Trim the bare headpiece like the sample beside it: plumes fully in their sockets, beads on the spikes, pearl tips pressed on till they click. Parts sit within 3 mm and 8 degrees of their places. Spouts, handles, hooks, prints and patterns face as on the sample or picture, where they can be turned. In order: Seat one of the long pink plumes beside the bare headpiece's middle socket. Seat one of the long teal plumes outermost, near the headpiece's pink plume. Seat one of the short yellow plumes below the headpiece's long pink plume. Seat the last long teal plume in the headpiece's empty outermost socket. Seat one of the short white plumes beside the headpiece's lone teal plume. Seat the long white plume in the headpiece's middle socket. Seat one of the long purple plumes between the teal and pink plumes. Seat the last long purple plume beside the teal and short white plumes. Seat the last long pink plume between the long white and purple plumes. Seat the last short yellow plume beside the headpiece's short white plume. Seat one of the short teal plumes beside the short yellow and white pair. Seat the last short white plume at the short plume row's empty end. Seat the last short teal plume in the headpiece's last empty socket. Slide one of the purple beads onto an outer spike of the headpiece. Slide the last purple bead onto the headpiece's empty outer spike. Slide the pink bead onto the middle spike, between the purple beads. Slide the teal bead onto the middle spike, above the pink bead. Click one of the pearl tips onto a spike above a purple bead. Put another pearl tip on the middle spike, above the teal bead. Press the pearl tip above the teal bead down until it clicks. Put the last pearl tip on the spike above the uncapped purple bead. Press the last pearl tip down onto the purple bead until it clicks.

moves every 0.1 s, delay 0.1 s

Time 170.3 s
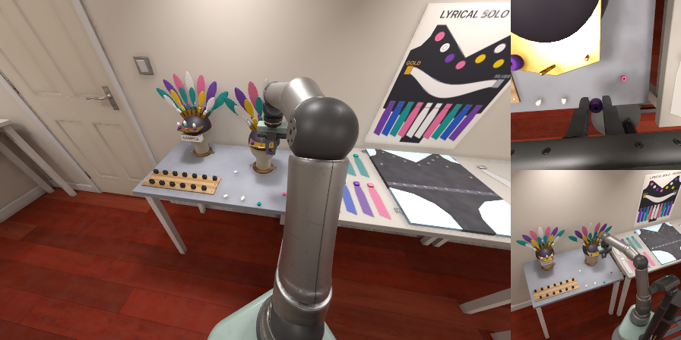C540 R516596402500600499599500485016e525531313 E473540

R502482528
R503494528
R503501523
R502503515
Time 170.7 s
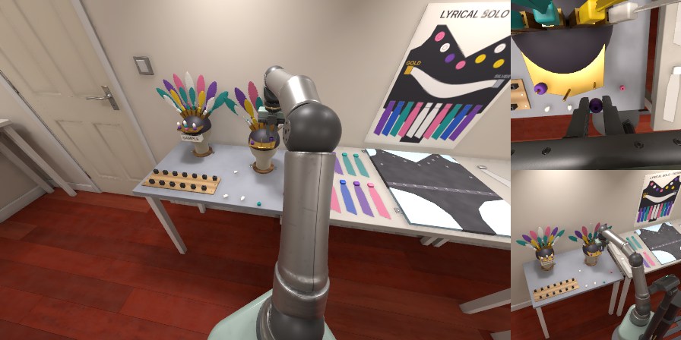C540 R517591413500600499599500485016e526537324 E473540

R501502507
hold
hold
hold
R500503500500501500500
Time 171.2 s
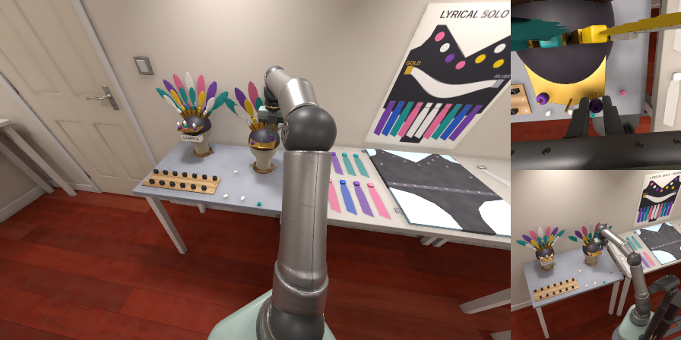C540 R517592415500600499599500485016e526538325 E473540

R500506500
R500507500
R500507500
R500507500
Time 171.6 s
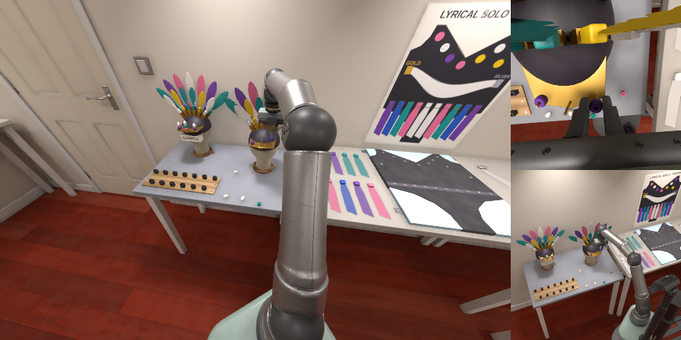C540 R517594415500600499599500484016e526538325 E473540

R500505500
R500503500
hold
hold
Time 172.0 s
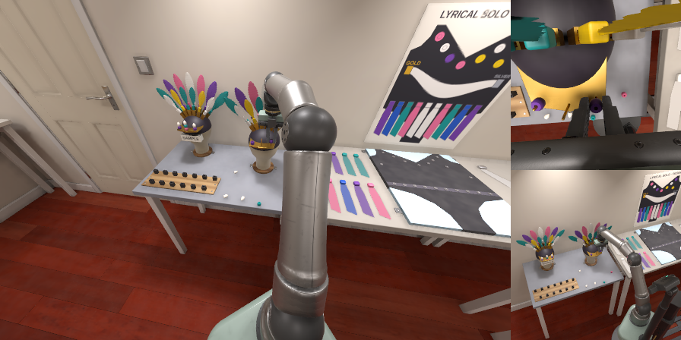C540 R517596415500600499599500484016e526538325 E473540

hold
R500503500
R500507500e505500499
R500509500e505501500
R500509500500500501510e502500500
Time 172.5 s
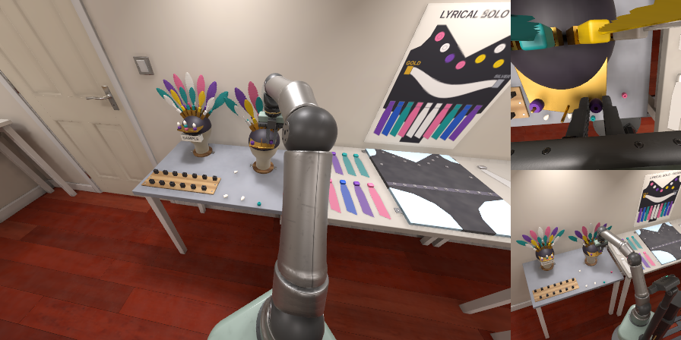C540 R517598415500600499599500484016e527538325 E473540

Re500500499
hold
R500500500
R500499500
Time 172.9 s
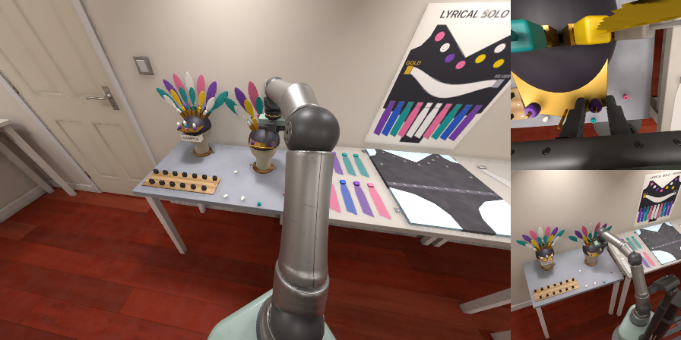C540 R517600415499600500599500485026e527538325 E473540

R500495500
R500489500
R501480499
R502474498
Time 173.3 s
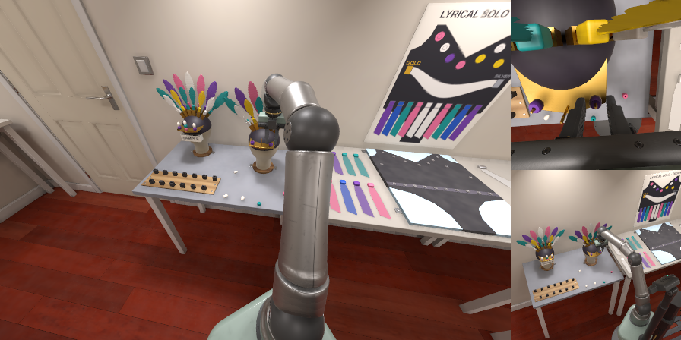C540 R517595415499600499599500484026e527538325 E473540

R504480493
R507493488
R512508482
R515522477500500500505
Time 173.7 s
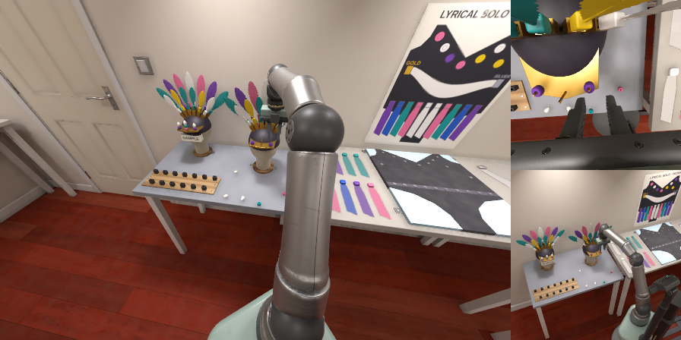C540 R521591410499600500599500485026e528535320 E473540

R516535474
R517542474
R517546475
R515548477
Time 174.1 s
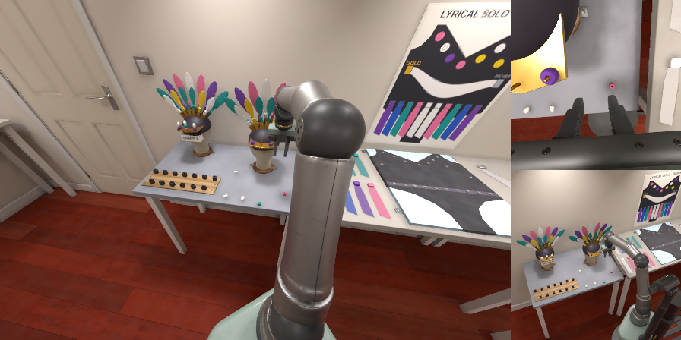C540 R528609398499600500599501485031e529530311 E473540

R513549479
R512550481
R510546485
R508540489
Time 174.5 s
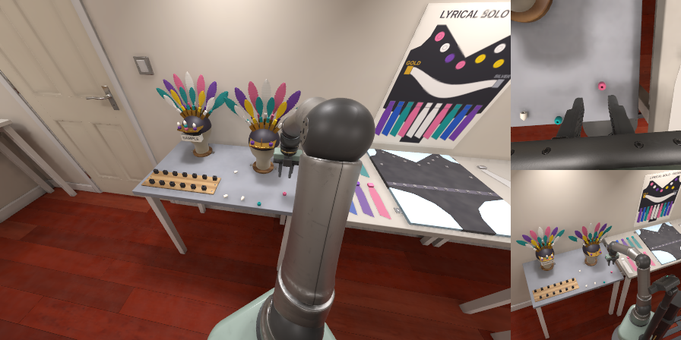C540 R533628391499600500599501484031e530530310 E473540

R504528493501500499500
R502516496
R500507499500500500500
hold
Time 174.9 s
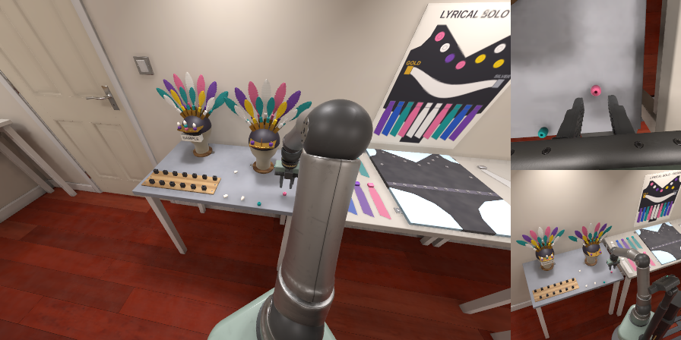C540 R535639388500600500599500484031e531531312 E473540

hold
R500499500
R500500500
R500504500
R500508500
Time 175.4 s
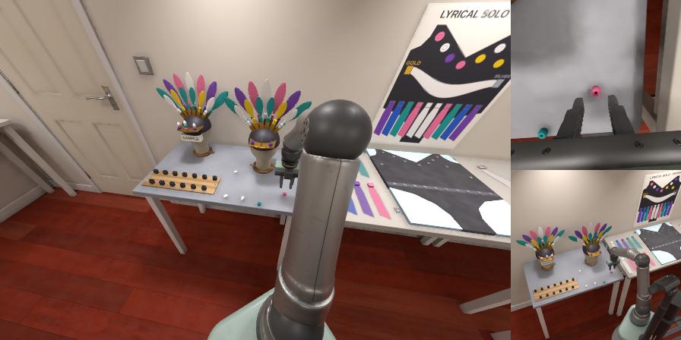C540 R535639388500600500599500484031e532531313 E473540

R500514499e505504507
R500519499
R500519500
R500517500
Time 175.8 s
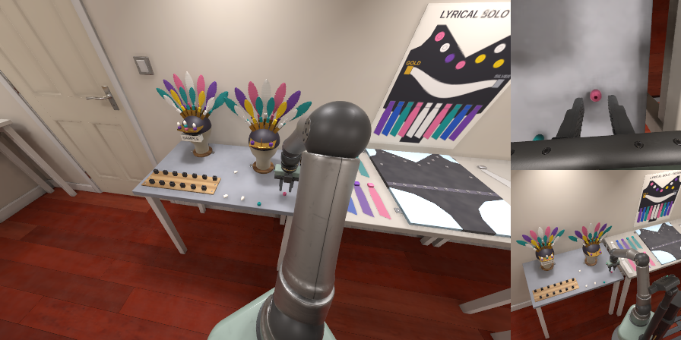C540 R535646388500600500599500484031e533533316 E473540

R500513500
R500509500
R500505500
hold
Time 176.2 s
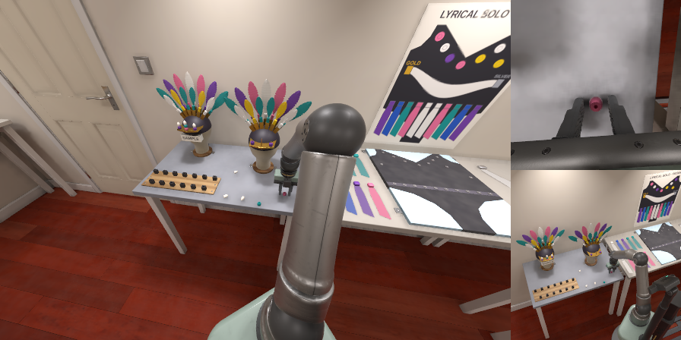C540 R535651388500600500599500484031e534534318 E473540

hold
R500499500500500500468
hold
hold
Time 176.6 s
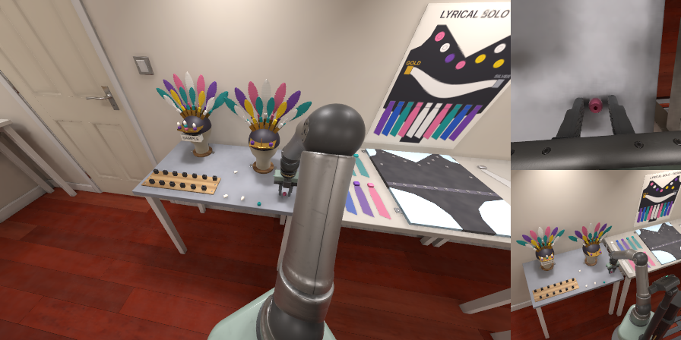C540 R535651388500600500599500484016e534535319 E473540

hold
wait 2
R500495500
R500489500
R499478500
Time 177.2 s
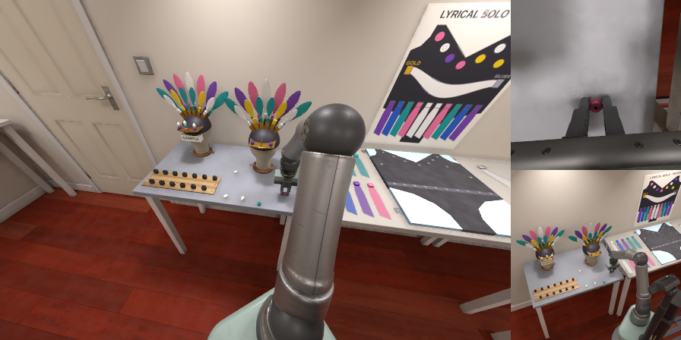C540 R535650388500600500599500484017e533534317 E473540

R498467501
R495457503
R491452506
R485451509
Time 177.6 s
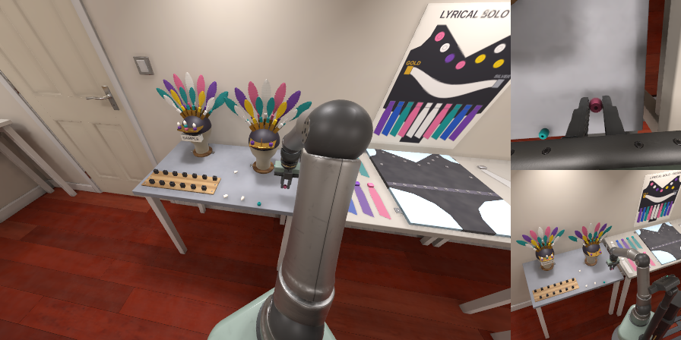C540 R534637389500600500599500484017e531531312 E473540

R481452512
R478454514
R476456516
R475458518
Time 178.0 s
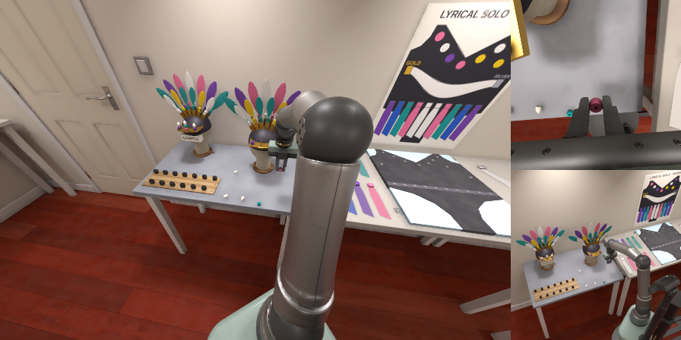C540 R526615394500600500599500484017e528529308 E473540

R473459520
R472461523
R474465525
R480474526
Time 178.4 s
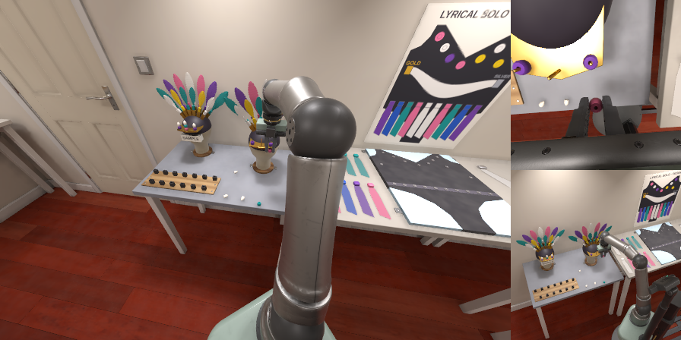C540 R512595404500600500599500484017e524532316 E473540

R485482525e498516527
R492491520
R497498514
R499500507
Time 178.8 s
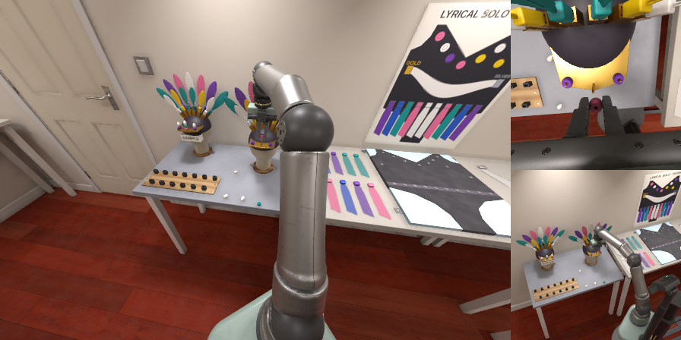C540 R507588412500600500599500484017e523537324 E473540

hold
hold
hold
R500503500
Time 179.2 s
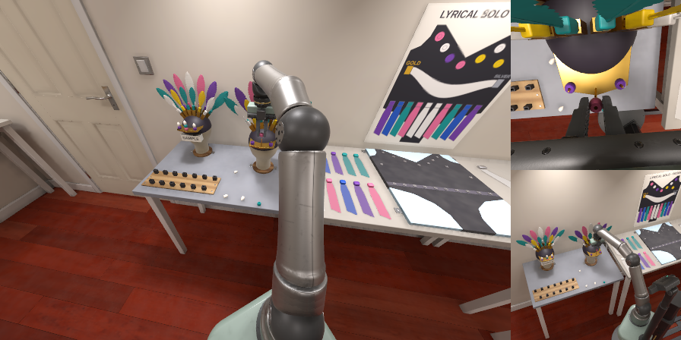C540 R507588414500600500599500484017e523538326 E473540

R500506501
R500508501
R500508500
R500507500
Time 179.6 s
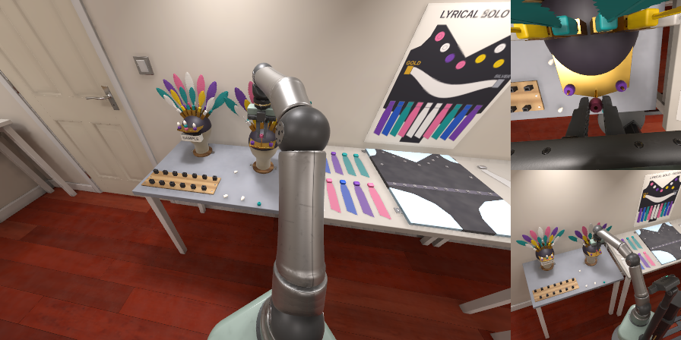C540 R507590414500600500599500484017e523538326 E473540

R500505500
hold
R500501500
hold
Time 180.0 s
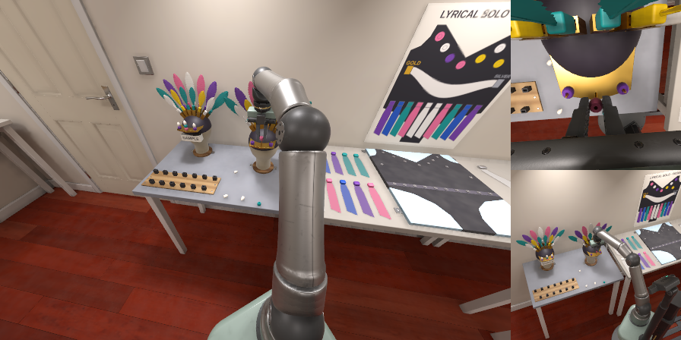C540 R507592414500600500599500484017e523538326 E473540

hold
R500503500
R500507500
R500513500
R500516500
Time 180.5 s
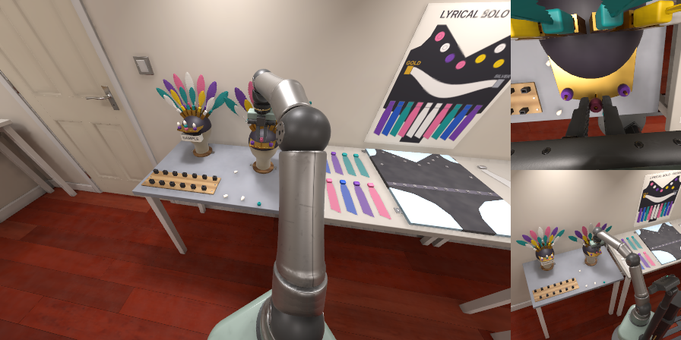C540 R507595414500600500599500484017e523538326 E473540

R500514500
R500509500500500499510
R500504500
hold
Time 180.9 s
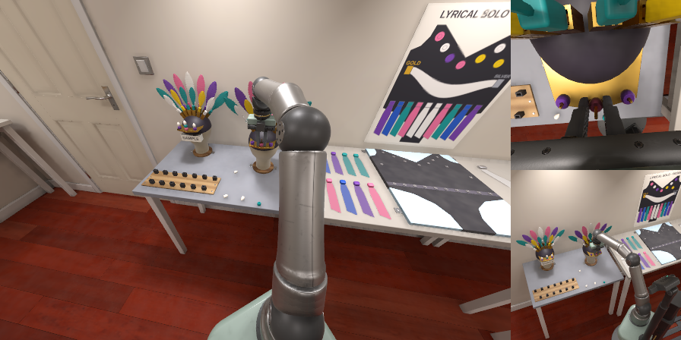C540 R507600414501600500599499485027e523538326 E473540

hold
R500499500
R500495500
R500488500
R500477500
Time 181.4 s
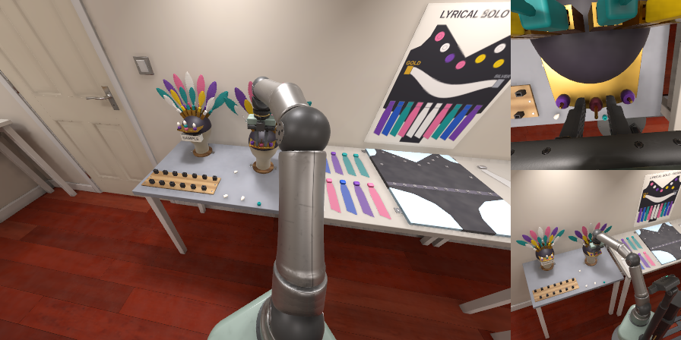C540 R507598414501600500599499484027e523538326 E473540

R500469499
R500472495
R499482490
R499496482
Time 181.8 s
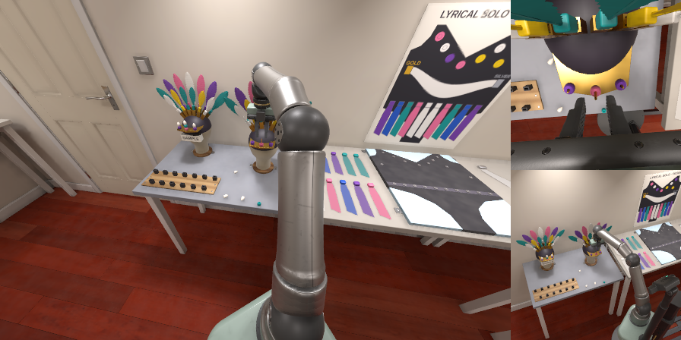C540 R507587413501600500599499484027e522537324 E473540

R499511474500500500505
R498524466
R497533462
R498537461
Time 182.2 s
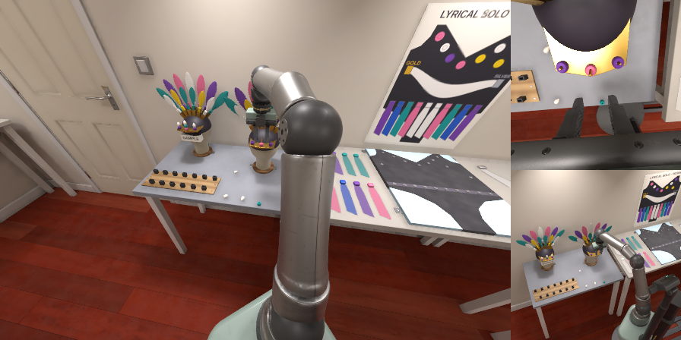C540 R506591403501600500599499485032e523531314 E473540

R498540462500500501500
R498543464
R498545466
R498547470
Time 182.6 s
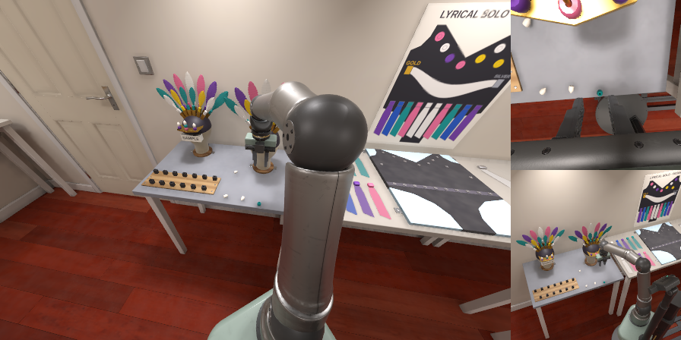C540 R505609386500600501599500485032e522526300 E473540

R499548474
R499546481
R499541488
R500530494
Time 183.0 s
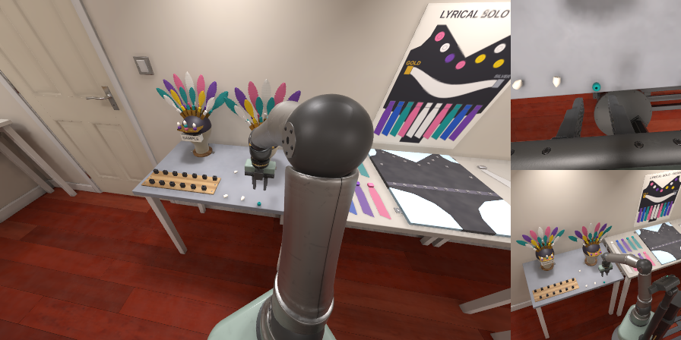C540 R505630375500600500599500485032e522525299 E473540

R500517498
R500507499
hold
hold
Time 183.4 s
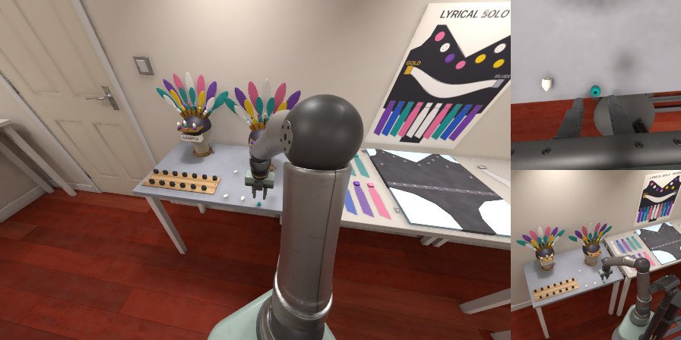C540 R505639373500600500599500485032e522526302 E473540

hold
R500503501
R500508501
R499515500e504504511
R499519500
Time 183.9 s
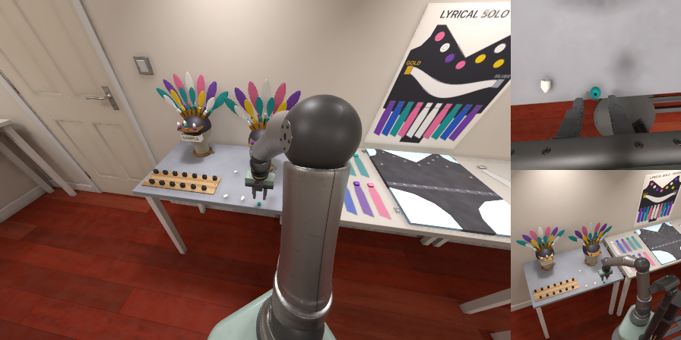C540 R505642373500600500599500485032e522527305 E473540

R500519501
R500517500
R500513500
R500509500
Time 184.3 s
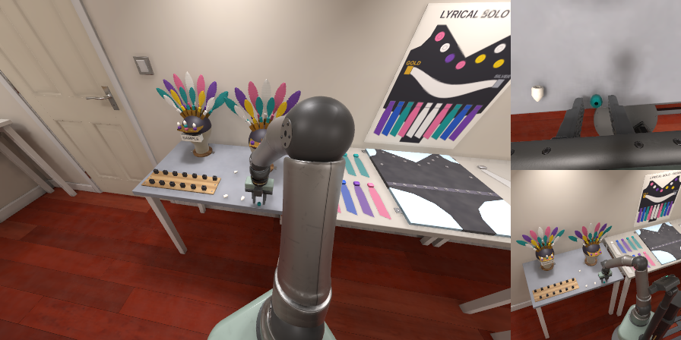C540 R504649373500600500599500485032e523529309 E473540

R500504500
hold
R500500500
R500500500499500500468
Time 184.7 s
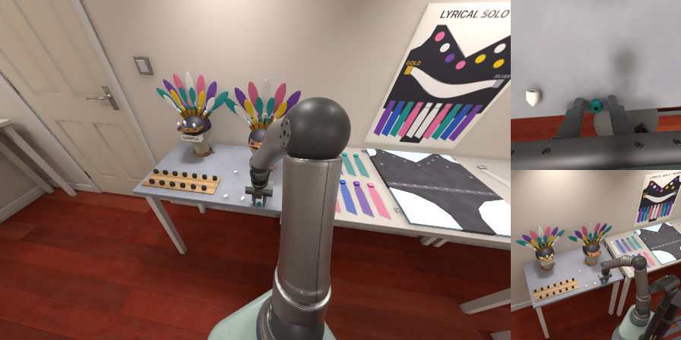C540 R504651373500600500599500485032e523530311 E473540

hold
hold
hold
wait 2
R500495500
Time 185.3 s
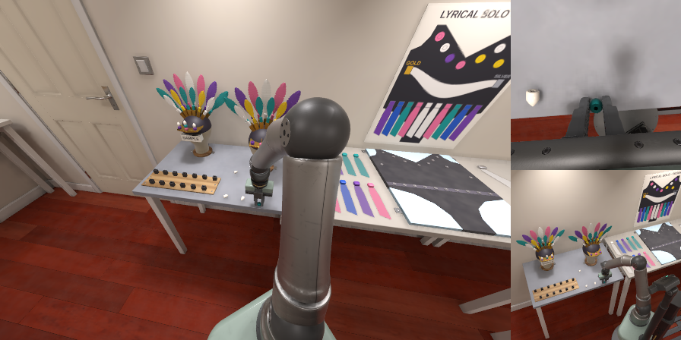C540 R504651373500600499599500485017e523530311 E473540

R500489500
R500477501
R500466504
R501457510
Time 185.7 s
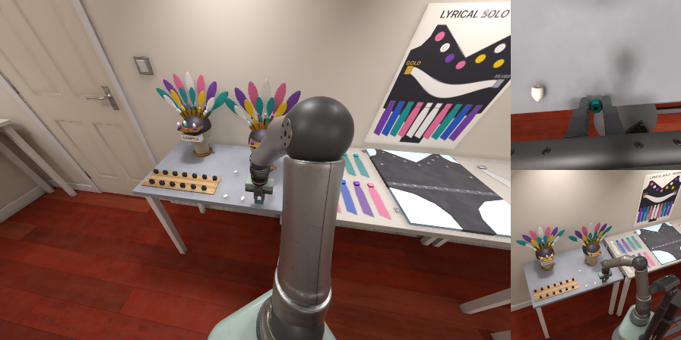C540 R504644374500600500599500485017e523527305 E473540

R502453518
R503453525
R503455529
R503456531
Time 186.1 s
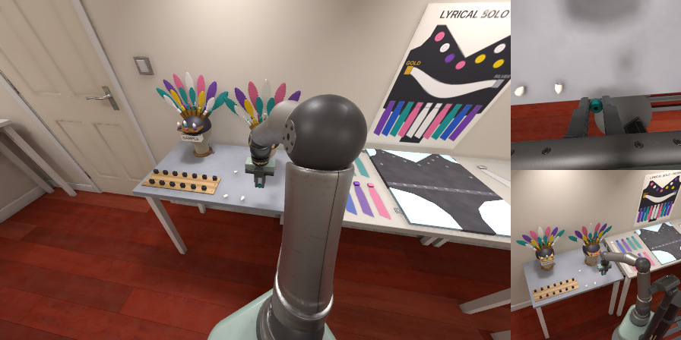C540 R505623382500600499599500485017e523527303 E473540

R503457532
R503458534
R502459535
R501460534
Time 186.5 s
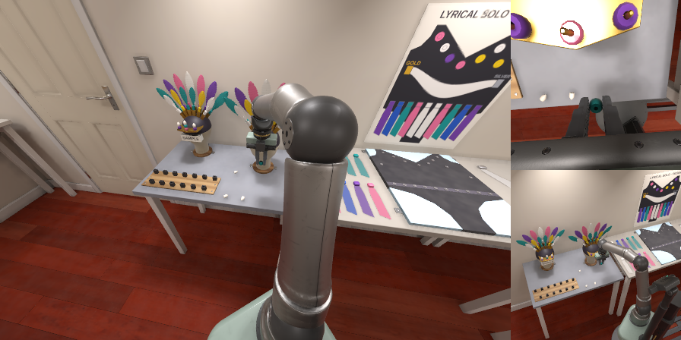C540 R506604397500600499599500485017e523530311 E473540

R501462533
R501471529
R500481524
R500491518
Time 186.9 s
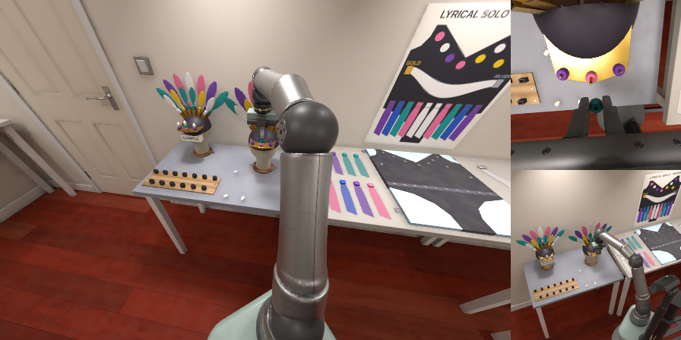C540 R507589410500600499599500485017e522536323 E473540

R500499513
R500502507
R500501503
hold
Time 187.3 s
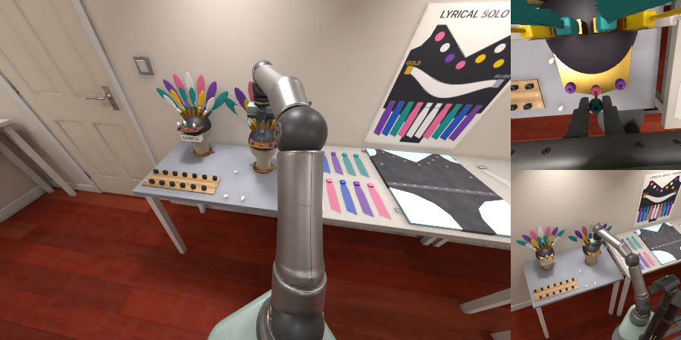C540 R507588415500600499599500485017e522539326 E473540

hold
R500503500
R500506500
R501507500
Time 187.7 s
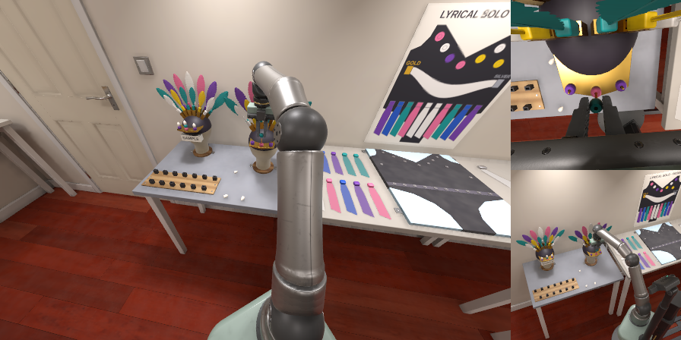C540 R507589415500600499599500485017e522539326 E473540

R501507500
R500506500
R500505500
R500503500
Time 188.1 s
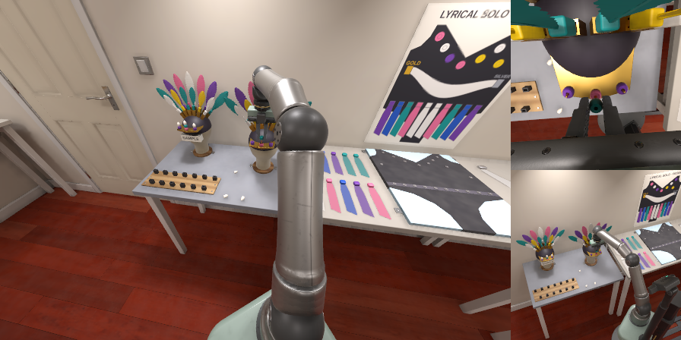C540 R507592415500600499599500485017e522538326 E473540

hold
hold
R500504500
R500508500
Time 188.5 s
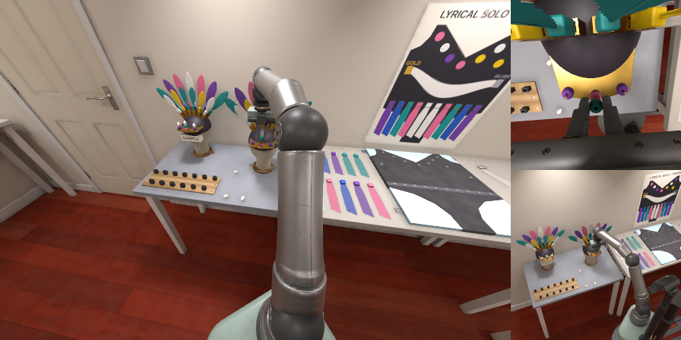C540 R507592415500600499599500485017e522538326 E473540

R500509500e504500499
R500508500501500500510
hold
R500501500500500500500
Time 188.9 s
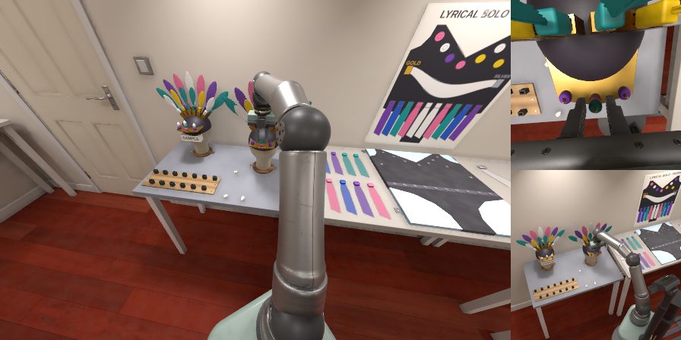C540 R507596415500600500599500485027e523538326 E473540

hold
R500499500
R500495500
R500490500
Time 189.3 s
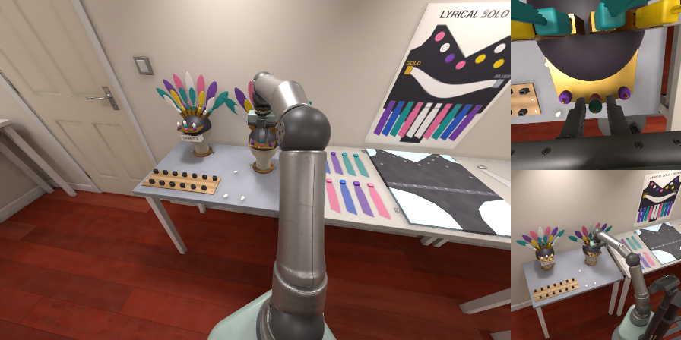C540 R507596415500600500599500484027e523538326 E473540

R499481499
R498475498500501500500
R493480495499502501500
R488491492498504502500
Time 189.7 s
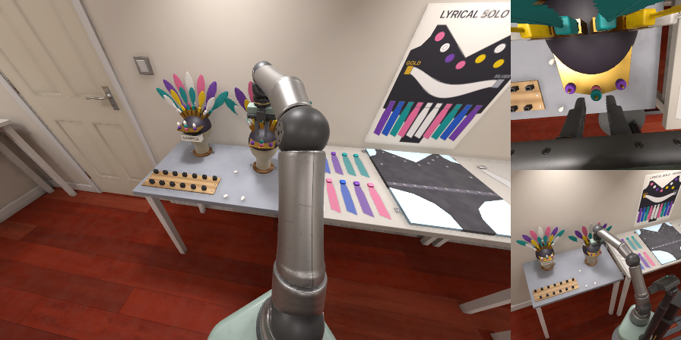C540 R505586414499600499599501483027e522538326 E473540

R481506486497507503500
R475519481496510505503
R470529478494514507500
R467535476492517508500
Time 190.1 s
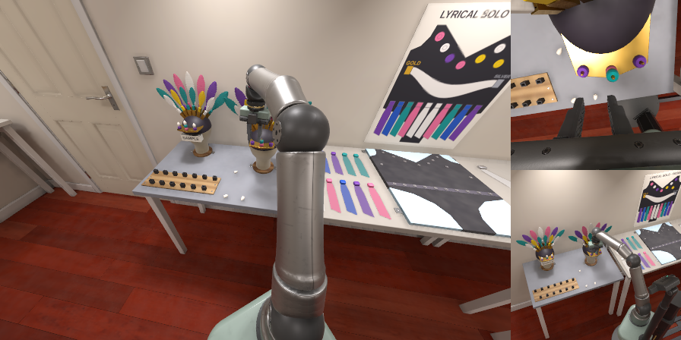C540 R495593406492599494595506468030e521536322 E473540

R467538476491519509500
R469540477489520509500
R471542478488520508500
R473544480488520508500
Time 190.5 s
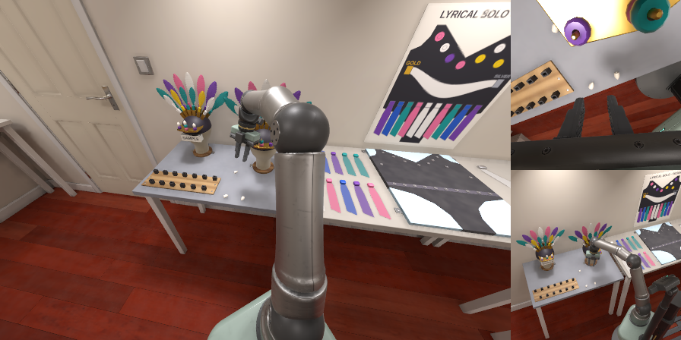C540 R483609397478596484582510443030e520535320 E473540

R476545482488519507500
R480546485488516506500e503511516
R484544489490513505500
R491539493492510503500
